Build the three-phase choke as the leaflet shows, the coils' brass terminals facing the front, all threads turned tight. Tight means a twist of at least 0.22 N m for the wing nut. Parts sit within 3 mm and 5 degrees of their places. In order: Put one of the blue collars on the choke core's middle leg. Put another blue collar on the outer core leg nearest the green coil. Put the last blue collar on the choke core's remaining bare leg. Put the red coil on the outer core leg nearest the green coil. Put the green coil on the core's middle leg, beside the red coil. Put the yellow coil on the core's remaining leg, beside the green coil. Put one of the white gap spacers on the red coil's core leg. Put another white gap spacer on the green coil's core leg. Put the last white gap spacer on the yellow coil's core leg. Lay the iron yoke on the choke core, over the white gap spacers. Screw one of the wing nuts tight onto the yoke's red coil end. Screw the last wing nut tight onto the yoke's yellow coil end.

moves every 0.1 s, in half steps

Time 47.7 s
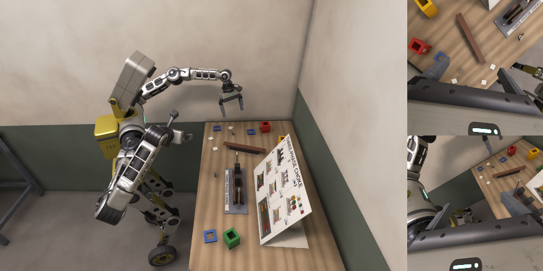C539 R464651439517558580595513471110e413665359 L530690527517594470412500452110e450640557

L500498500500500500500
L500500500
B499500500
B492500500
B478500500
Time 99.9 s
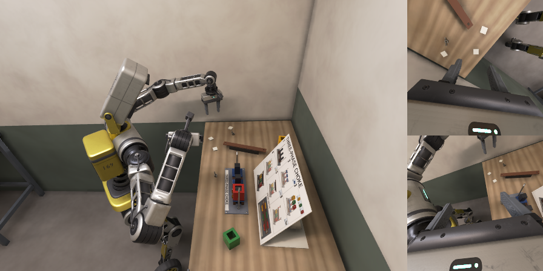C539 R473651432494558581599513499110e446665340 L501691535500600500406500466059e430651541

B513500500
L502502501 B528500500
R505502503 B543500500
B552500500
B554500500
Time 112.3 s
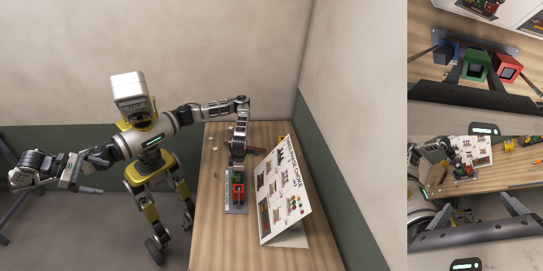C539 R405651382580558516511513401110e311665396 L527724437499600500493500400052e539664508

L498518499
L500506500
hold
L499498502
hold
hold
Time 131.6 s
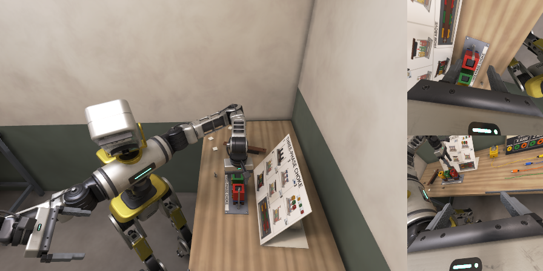C539 R412651330577558525522513403110e314665337 L524700412500600500400500495059e527659479

B500500585
B500500586
B500500585
B500500583
B500500581
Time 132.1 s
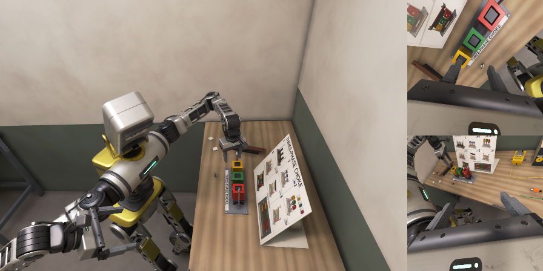C539 R440651335565558548552513415110e345665310 L521700448500600500407500464059e502659513

B500500580
B500500578
B500500574
B500500571
B500500567
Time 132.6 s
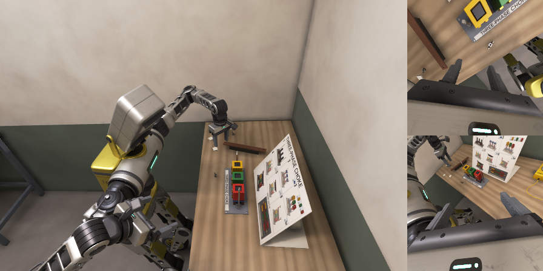C539 R463651347549558565573513433110e379665296 L508700478500600500420500439059e472659535

B500500564
L501500498 B500500559
B500500554
B500500549
R499500497 B500500545
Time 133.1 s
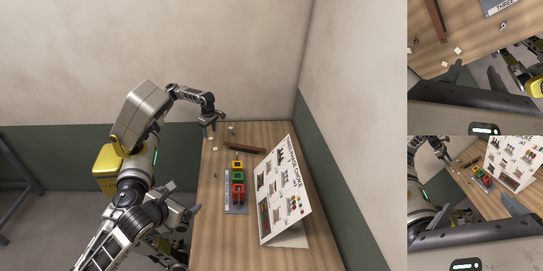C539 R476651359535558574586513450110e406665292 L494700497500600500435500424059e445659546

B500500540
B500500534
B500500527
B500500522
B500500516
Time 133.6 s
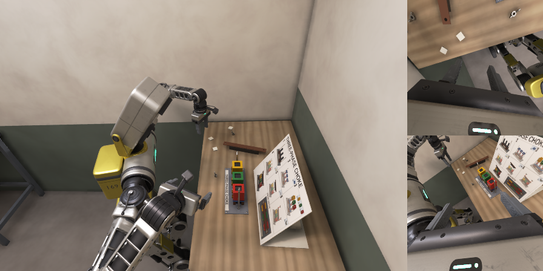C539 R483651366526558577591513460110e421665293 L485700506500600500444500417059e430659549

R498500499 L503500499 B500500510
hold
hold
hold
L505514503497492494500
L513532505493482487500
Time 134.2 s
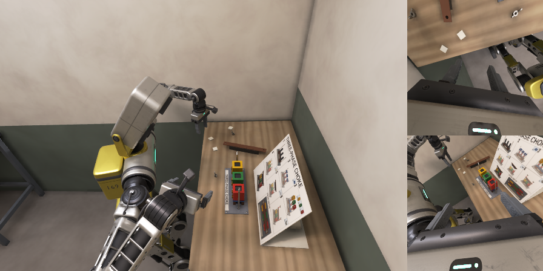C539 R483651367526558577591513460110e423665293 L485701506502600499446500416059e427660549

L522552510490470481500
L530566512487462474493
L533574514488456468500
L537578516492454466500
L538580519493452464500
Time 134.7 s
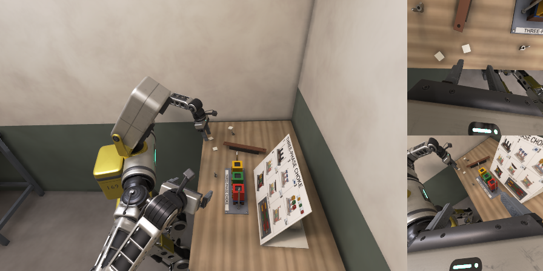C539 R483651367526558577591513460110e423665293 L493719510527596495479501402052e417666551

L539580521495452463500
L534574521500454463500
L530568521502458467500
L524552515503468474500
L518536510503478481500
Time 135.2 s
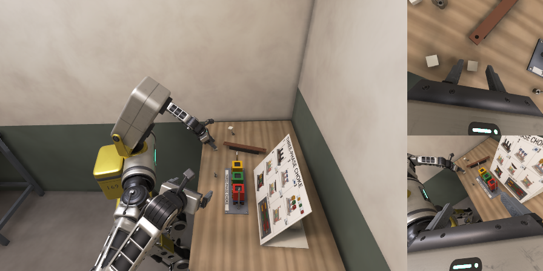C539 R483651367526558577591513460110e423665293 L501738515554584510518500402052e416671551

L509518505501488489500
L504506502
hold
hold
L500500500
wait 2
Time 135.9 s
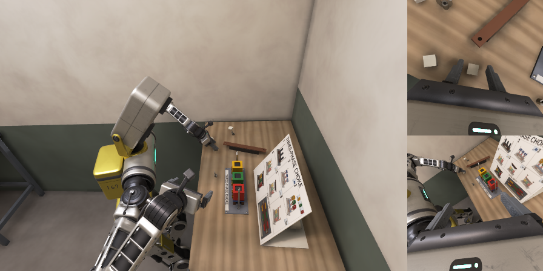C539 R483651367526558577591513460110e423665293 L503740516557581513523500403052e418672551

L500510500
L502520501502500501492
L502526501
L500524500
L500514500
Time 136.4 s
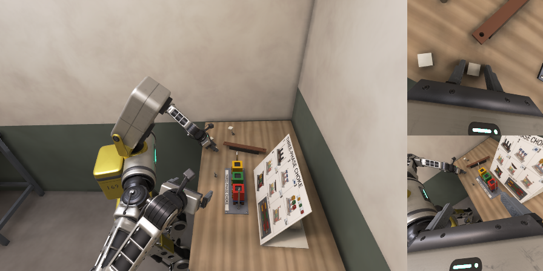C539 R483651367526558577591513460110e423665293 L503746516557581514523500403044e420673550

hold
hold
L500498500500500500460
L500498500500500500460
L500500500500500500473
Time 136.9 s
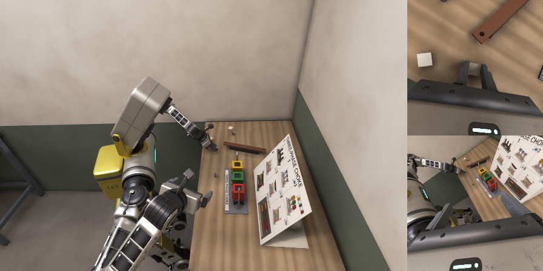C539 R483651367526558577591513460110e423665293 L503746516557581514523500403026e420673550

hold
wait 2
L501484494
L504466484e506488501
L507454463500504500500e519486499
L511448440500506500500
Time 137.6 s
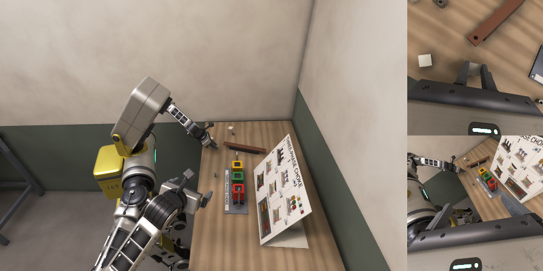C539 R483651367526558577591513460110e423665293 L504740512557581513522500402026e422672550

L513448423500508500500
L516452413500508500500
L516454408500508500500
L516454408500508500500e589488471
L517458407500510500500e590484465
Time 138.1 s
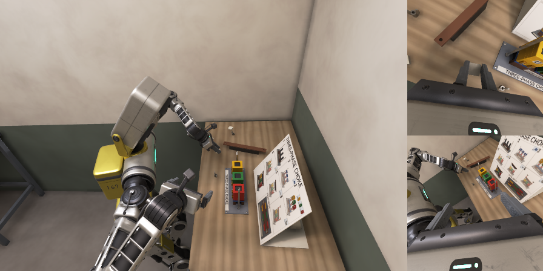C539 R483651367526558577591512460110e423665293 L508726489558581509515500401026e441670546

L517462407500510500500e590486456
L516466404498508499500e591488447
L517470402498508499500e588488439
L518476400500510500500e584490430
L518482400500510500500e577494426
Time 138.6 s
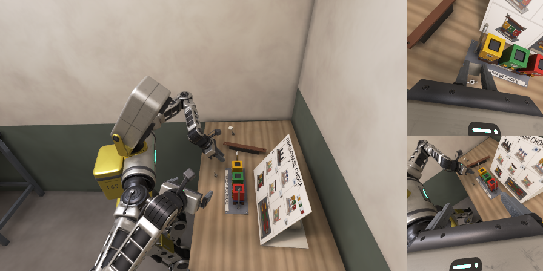C539 R483651367526558577591513460110e423665293 L512717462559581504506500400026e465666531

L518488398500510500500e572496419
L518492398500510500500e564498417
L518494398498510499500e555498414
L517498400498508499500e548500410
L516498404500508500500e539502412
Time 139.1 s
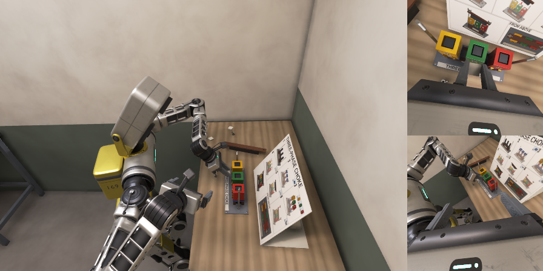C539 R483651367526558577591513460110e423665293 L517716435559581499498500400026e482666507

L516498413500508500500e529502422
L513498432498508499500e519502442
L508498452e511500460
L504500477
L501500494
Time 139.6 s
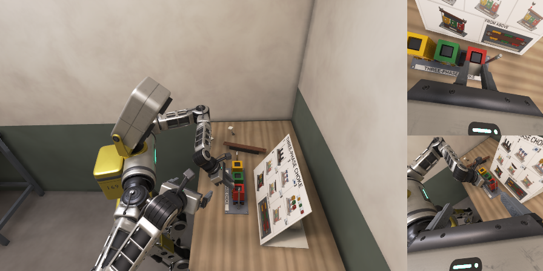C539 R483651367526558577591513461110e423665293 L520715419559581496493500400026e486666493

hold
hold
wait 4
L509502500
L519504499
L527508497
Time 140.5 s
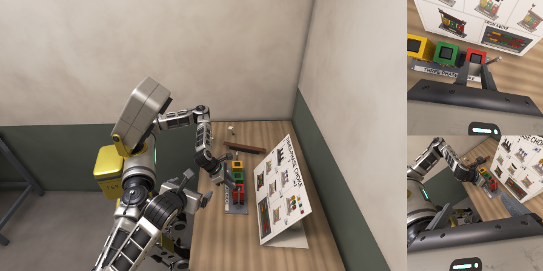C539 R483651367526558577591513460110e423665293 L522716419559581496493500400026e486666493

L531510497
L529508498
L522506498
L513506498
L505506498
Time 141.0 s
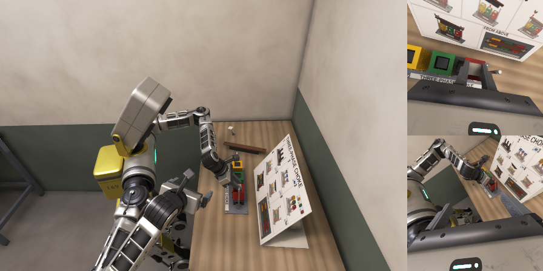C539 R483651367526558577591513460110e423665293 L528718418559581496493500400026e487668492

L500506500
L500506500
L500506500
L500504500
L500504500
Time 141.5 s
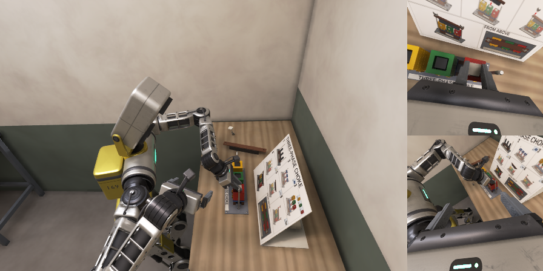C539 R483651367526558577591513460110e423665293 L528719418559581496493500400026e487669492

L500506500
hold
hold
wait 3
L500504500500500500510
L500504500500500500509
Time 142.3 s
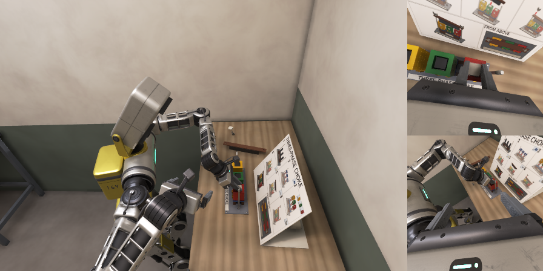C539 R483651367526558577591513460110e423665293 L528719418559580496493500400030e487669491

hold
hold
hold
hold
L487490502
L474476511501498503500
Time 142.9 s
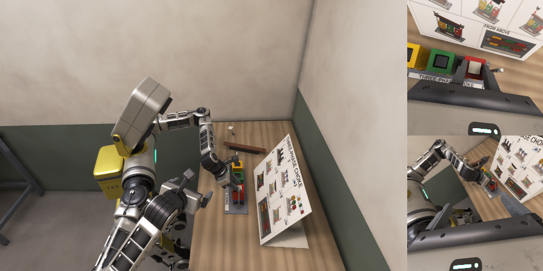C539 R483651367526558577591513460110e423665293 L526718418559581496493500400035e487669492

L468474537500494500500
L465486567500490500517
L468502592500486500500
L473512602500484500500e468500583
L476518606502484501500e460502585
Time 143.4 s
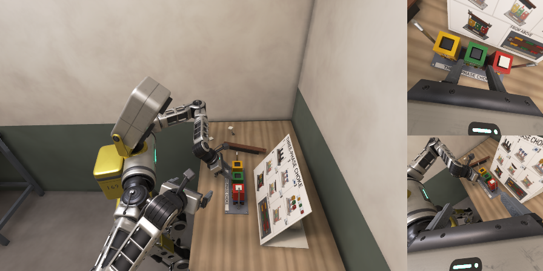C539 R483651367526558577591513460110e423665293 L518717439559581503504500400052e481667508

L476518606502484501500e453504586
L475520607499484502500e444506581
L475518607500484500500
L474518605500484500500
L474518605502484501500
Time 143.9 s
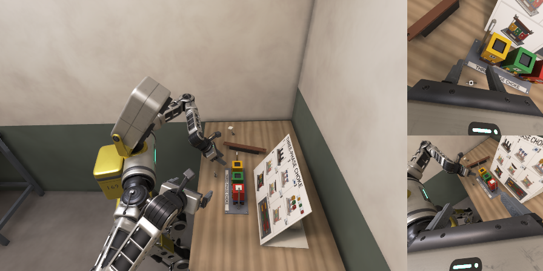C539 R483651367526558577591513461110e423665293 L511722468558581511519499402052e465669530

L476518606502482501500
L476518606500482500500e413498559
L476518606500484500500
L476516606500484500500
L473518606502484501500
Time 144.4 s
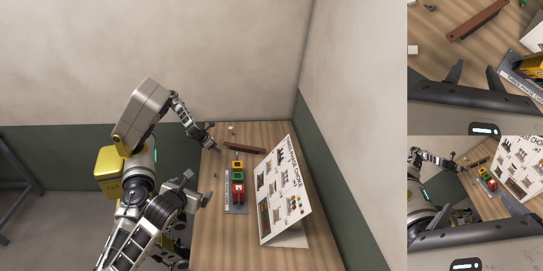C539 R483651367525558577591513461110e424666293 L505727497555581520534500406052e440670546

L473520606502484501500
L474518605500484500500
L476516606500484500500
L476516606500484500500
L477518604500484500500
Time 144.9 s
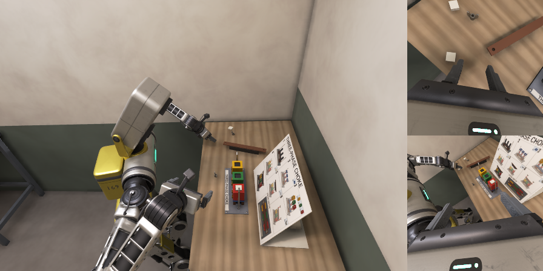C539 R483651367525558577591513461110e424665293 L498732526552581528548500412052e414670551

L478524598500484500500
L485530585500486500500
L496536557
L507536529502496501500
L506524510
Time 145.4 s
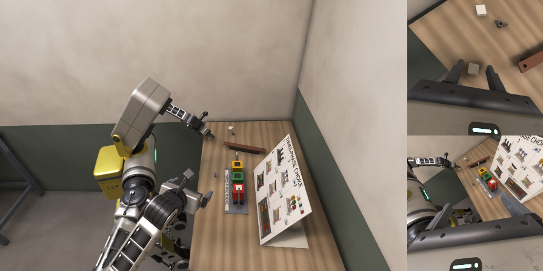C539 R483651367526558577591513460110e424665293 L496740542549581532555500416052e407670551

hold
L500500500
hold
hold
hold
L501510498
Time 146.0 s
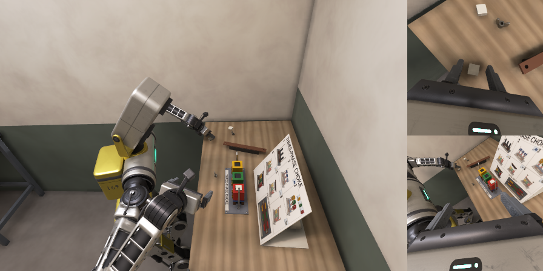C539 R483651367526558577591513460110e424665293 L496741542549581533555500417052e407670551

L501520498498500499492
L502524501
L502522501
L500514500
hold
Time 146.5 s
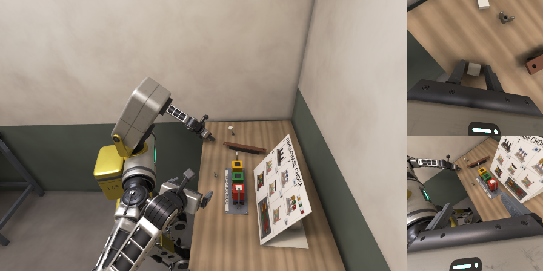C539 R483651367526558577591513460110e424665293 L497746542549581532555500417044e409671551

hold
L500500500500500500460
L502500501500500500460
L500500500500500500490e504496500
L500500500500500500490e504494500
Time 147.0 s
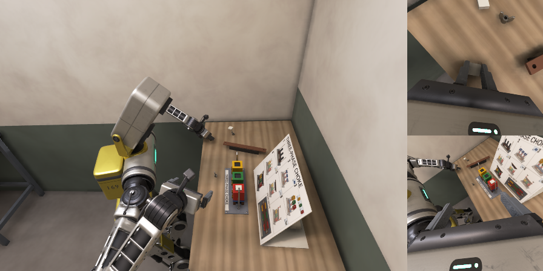C539 R483651367526558577591513460110e424665293 L497745542549581532555500417026e410671551

L500500500501500498490
hold
hold
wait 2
L497482494
L491464484500502500500
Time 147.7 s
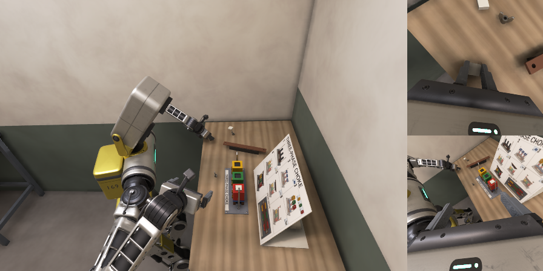C539 R483651367526558577591513460110e423665293 L496744542550581532555500417026e409670551

L493450459500506500500
L501444436500510500500
L512452415499514502500
L520462401500518500500
L526472395500520500500e574498502
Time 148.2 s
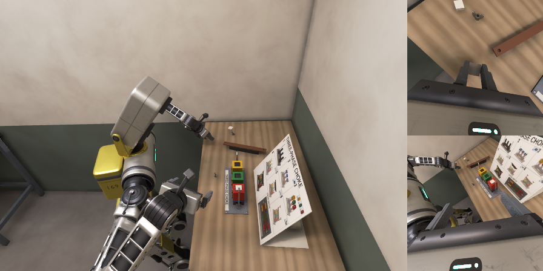C539 R483651367526558577591513460110e423665293 L498731523553581527546500411026e413670551

L528478395500520500500e585500495
L530478396500518500500e595498489
L528482395500518500500
L530480396500520500500
L530482396499520502500
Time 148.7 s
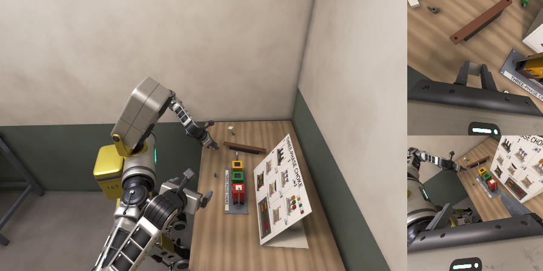C539 R483651367526558577591513460110e423665293 L505726495556581517529500404026e438669547

L530480396500520500500e598494456
L529480393498520499500e595488448
L529480393498520499500
L528480395500520500500
L528478395500520500500
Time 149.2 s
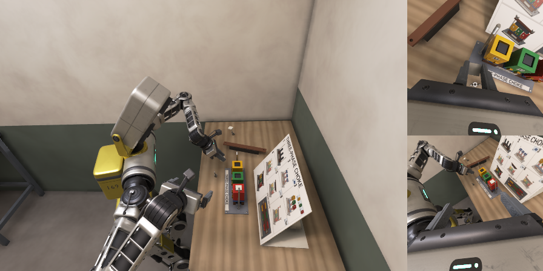C539 R483651367526558577591513460110e423665293 L513720466558581507511500401026e464667532

L529480397500520500500e567488428
L527480401498518499500e558488429
L523482408498518499500e548490430
L520486427500514500500
L515490449500510500500
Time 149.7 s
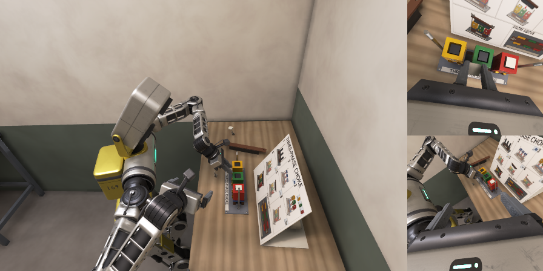C539 R483651367526558577591513461110e424665293 L520715441559581497495500400026e478665514

L507494474
hold
L500500500
hold
hold
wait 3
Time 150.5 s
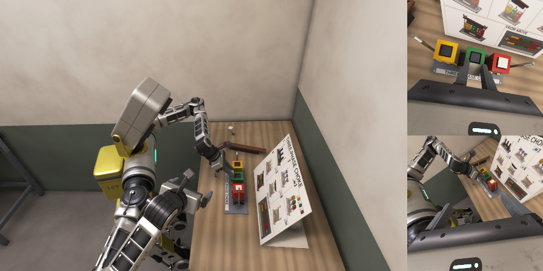C539 R483651367526558577591513461110e424665293 L521715437559581496493500400026e480665511

L509502500
L519504499
L529506498
L533508498
L530508499
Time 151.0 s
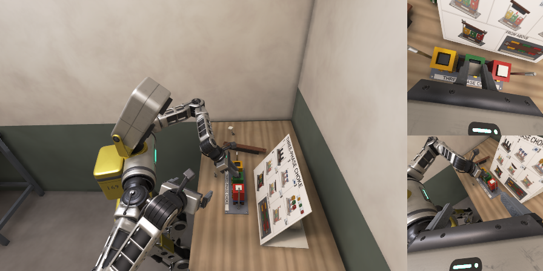C539 R483651367526558577591513460110e424665293 L527716437558581496493500400026e480666510

L523506499
L512506500
L504506500
L500506500
L500506500
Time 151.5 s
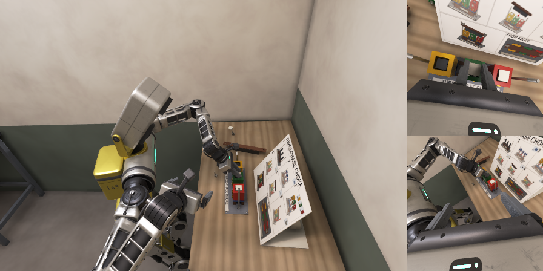C539 R483651367526558577591513460110e424665293 L530718437559581496493500400026e481667509

L500506500
L500506500
L500506500
L498506499
hold
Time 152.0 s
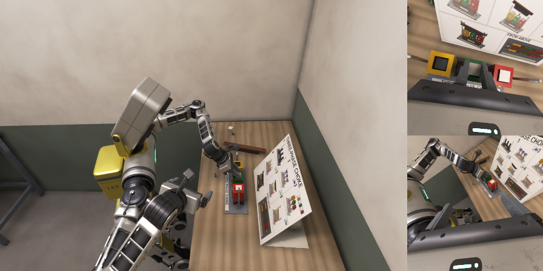C539 R483651367526558577591513461110e424665293 L530719437559580496493500400026e481668509

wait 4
L500500500
L500498500
L500496500
hold
L499500497
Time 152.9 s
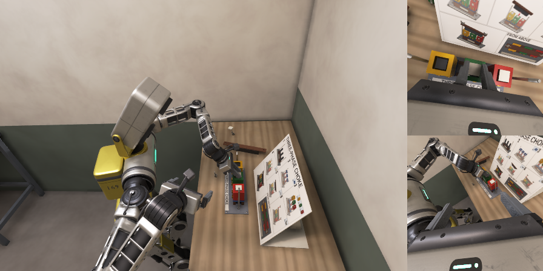C539 R483651367526558577591513460110e424665293 L530718437559581496493500400026e481667509

L499504497
L500506500
L499506502
hold
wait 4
L499502502
